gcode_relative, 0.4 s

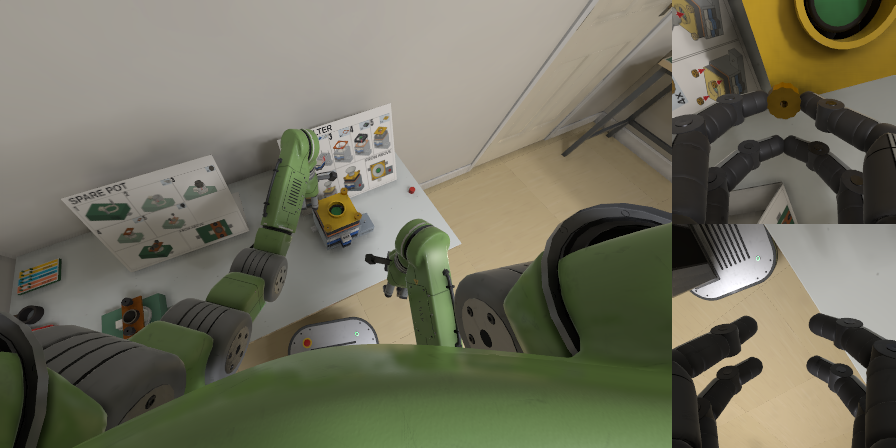R 237 -194 184, 0 0 -100, 95 -32 0, 37, tips 18 -27 146, 18 26 147, -18 26 146, -18 -26 146. L 533 3 158, 0 0 -100, -100 5 0, 19, tips 18 17 146, 18 -18 146, -18 -6 142, -18 6 142. Base. Camera 94 -11 859, 44 -7 -89, -17 -99 0

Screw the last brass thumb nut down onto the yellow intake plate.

T1 G91 G1 X0.0 Y0.0 Z0.0 A0.0 B0.0 C0.0 S37.3
T2 G91 G1 X11.2 Y-4.9 Z0.5 A0.0 B0.2 C-41.4 S4.1
T2 M100 (thumb) 0.0 -2.5 -0.6
T2 M100 (index) 0.0 1.8 0.5
T2 M100 (middle) 0.0 2.2 -0.4
T2 M100 (ring) 0.0 -2.1 -0.4
